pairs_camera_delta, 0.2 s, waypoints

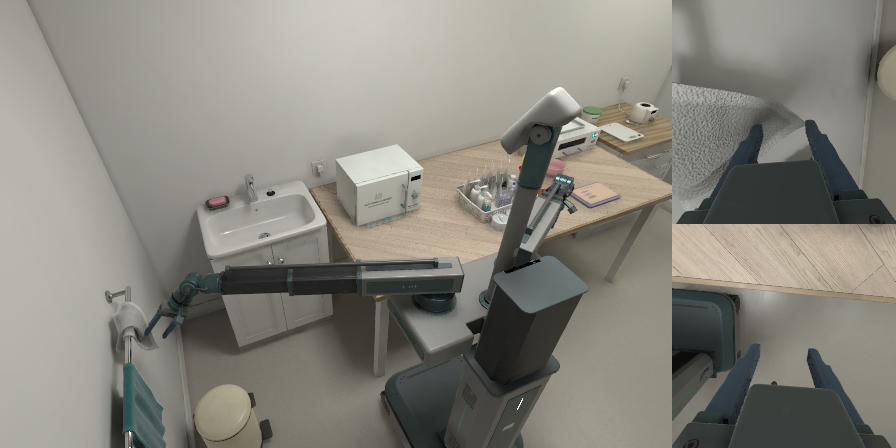R 934 16 1822, 3 77 63, 93 -26 27, 56. L -611 372 1395, -61 74 29, 70 33 63, 50. Camera 2139, -4 -77 -64

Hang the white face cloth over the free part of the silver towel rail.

R: position x=+0 y=+0 z=+0 rotation rx=+0.0 ry=-0.1 rz=+0.1 | L: position x=+17 y=-10 z=+0 rotation rx=-0.6 ry=-1.5 rz=+1.8
